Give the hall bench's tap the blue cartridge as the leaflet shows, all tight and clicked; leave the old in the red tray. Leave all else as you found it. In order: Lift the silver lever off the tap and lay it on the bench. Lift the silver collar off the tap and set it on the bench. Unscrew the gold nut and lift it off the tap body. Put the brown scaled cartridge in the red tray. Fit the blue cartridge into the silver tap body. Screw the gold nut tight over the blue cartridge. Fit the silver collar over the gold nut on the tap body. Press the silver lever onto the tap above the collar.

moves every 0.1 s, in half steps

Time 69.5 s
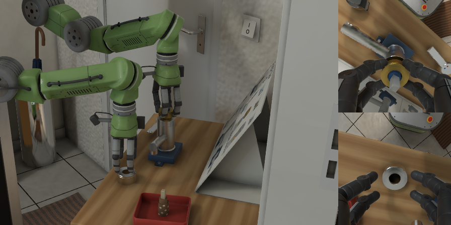C526 R474680544500600500503500600052t518466647i518534647m482534646r482466646e397622546 L501659580500600499479501598021t519519646i518481646m482481645r482520646e437614621

L498500500500622500500i503529486m503528487r503471486
L498500500500622500500i503529486m503528487r503471486
L498500500500622500500i503529486m503528487r503471486
L498500500500622500500i503529486m503528487r503471486
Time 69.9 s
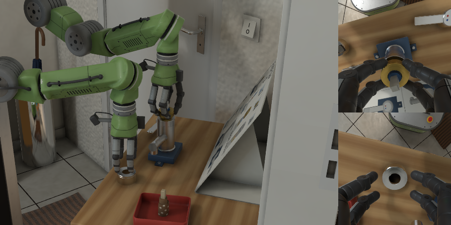C526 R474680544500600500503500600052t518466647i518534647m482534646r482466646e397622546 L501659580500600500563501578021t519519646i518481646m482481645r482520646e438617620

L498500500500622500500i503529486m503528487r503471486e501504498
L498500500500622500500i503529486m503528487r503471486
L498500500500622500500i503529486m503528487r503471486e501502498
L498500500500620498500i503529486m503528487r503471486
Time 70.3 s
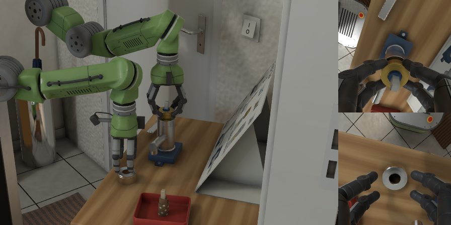C526 R474680544500600500503500600052t518466647i518534647m482534646r482466646e397621546 L501659580499600500600501501021t519519646i518481646m482481645r482520646e439618620

L498500500500622498500i503529486m503528487r503471486e501502498
L498500500500622500500i503529486m503528487r503471486
L498500500500622500500i503529486m503528487r503471486
L498500500500614500500i503529486m503528487r503471486
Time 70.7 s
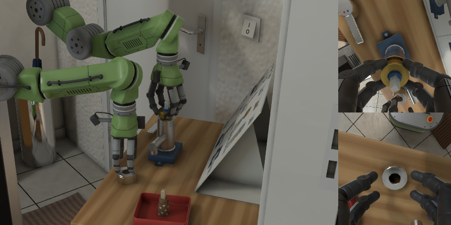C526 R474680544500600500503500600052t518466647i518534647m482534646r482466646e397621546 L501659580500600500564500423021t519519646i518481646m482481645r482520646e439620620

L498500500500572500500i503529486m503528486r503471485
L498500500500526500500i503529486m503528486r503471485
L498500500500504500500i503529486m503528487r503471486
Li503529486m503529486r503470486
R498502500 Lt499484493i503523490m503522490r503477490
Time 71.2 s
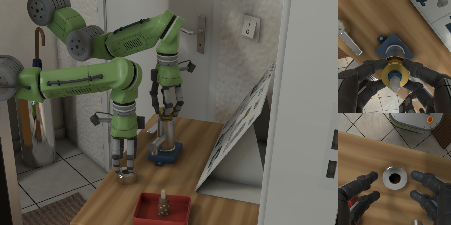C526 R474680544500600500503500600052t518466647i518534647m482534646r482466646e396621546 L501659580500600501546501411021t519519646i518481646m482481645r482520645e439621620

R498520500 Lt500495498i501508497m501508497r501492497
R500538500 Lt500501500i500499500m500499500r500501500
R500546502 Lt500501500i500499500m500499500r500501500
R500542502 Lt499502500i500499500m500499500r500501500
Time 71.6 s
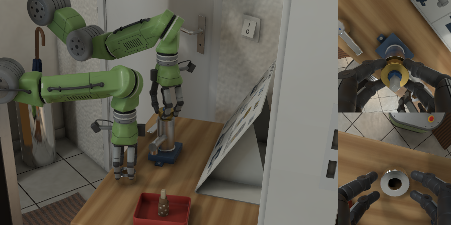C526 R474687545500600500503500600052t518466647i518534647m482534646r482466646e397623546 L501659580500600501546500411025t519520646i518479646m482479646r482522646e439621620

R498524500 Lt499502500i500499500m500499500r500502500
R498508500 L498500500500492500500t499505500i500495500m500495500r500505500
L498500500500450500500t500506500i500494500m500494500r500506500
L498498500500406500500i500493501m500494501r500506501
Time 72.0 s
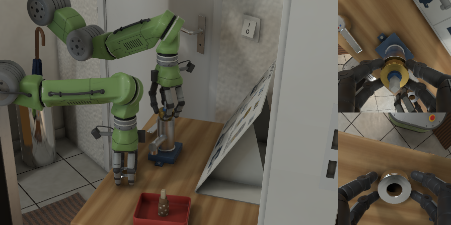C526 R474690545500600500503500600052t518466647i518534647m482534646r482466646e397624546 L501659580500600501552501414032t519524646i518476646m482476646r482525646e439620620

L498498500500382498500t500503501i500497501m500497501r500502501
L498498500500378498500
L498498500500378500500
L499498502500380500500
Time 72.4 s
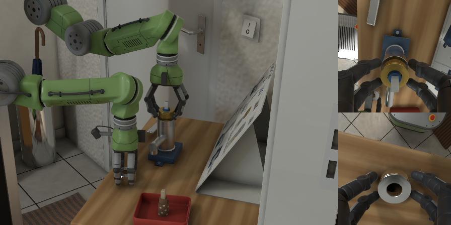C526 R474690545500600500503500600052t518466647i518534647m482534646r482466646e397624546 L501659580500600500600500493041t519528647i518472647m482472647r482528647e438616620

L499498502500380500500
L498498500500378500500
L498498500500378500500
L498498500500378500500
